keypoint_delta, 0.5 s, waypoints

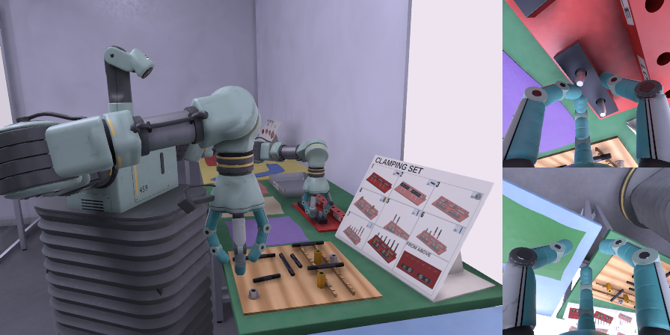R -29 276 579, 0 100 0, -9 0 100, 40, tips 0 -29 147, 24 14 147, -24 14 147. L 222 454 1285, 0 100 0, 98 1 18, 20, tips 0 28 146, 6 -12 140, -6 -12 140. Base. Camera 486, -1 20 98, 100 3 0

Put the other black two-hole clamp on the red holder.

R500500500499500505500500496t500500500i500500500m500500500 L500508500487500498516500503t500474488i489517489m511517489 B500500500
